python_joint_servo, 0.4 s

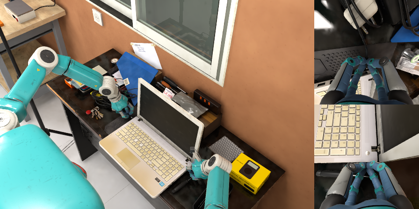R joints 61 38 -60 65 102 -63 71, 560 -141 24, 0 58 -81, 70 -59 -41, 3, tips 0 -8 123, 8 0 123, 0 9 123, -9 0 124. L joints 91 57 -116 87 -81 31 89, 563 294 30, 29 -17 -94, 70 71 8, 6, tips 0 8 120, 8 0 121, 0 -12 123, -13 0 123. Torso joints 391. Camera -27 -597 1213, 45 51 -73, 73 -68 -2
right.servo_j([1.057, 0.671, -1.051, 1.133, 1.786, -1.095, 1.237])
right.gripper.move(0.003)
right.move_thumb(0.000, -0.008, 0.123)
right.move_index(0.008, 0.000, 0.123)
right.move_middle(0.000, 0.009, 0.123)
right.move_ring(-0.009, 0.000, 0.124)
left.servo_j([1.582, 1.003, -2.030, 1.518, -1.411, 0.545, 1.549])
left.gripper.move(0.006)
left.move_thumb(0.000, 0.008, 0.120)
left.move_index(0.008, 0.000, 0.121)
left.move_middle(0.000, -0.012, 0.123)
left.move_ring(-0.013, 0.000, 0.123)
torso.move(0.391)

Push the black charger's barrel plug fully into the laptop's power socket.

right.servo_j([1.058, 0.668, -1.051, 1.133, 1.786, -1.094, 1.238])
right.move_middle(0.000, 0.008, 0.123)
right.move_ring(-0.008, 0.000, 0.123)
left.servo_j([1.507, 1.043, -1.937, 1.506, -1.292, 0.524, 1.366])
left.gripper.move(0.000)
left.move_thumb(0.000, -0.012, 0.104)
left.move_index(-0.023, 0.000, 0.092)
left.move_middle(0.000, 0.024, 0.090)
left.move_ring(0.023, 0.000, 0.091)
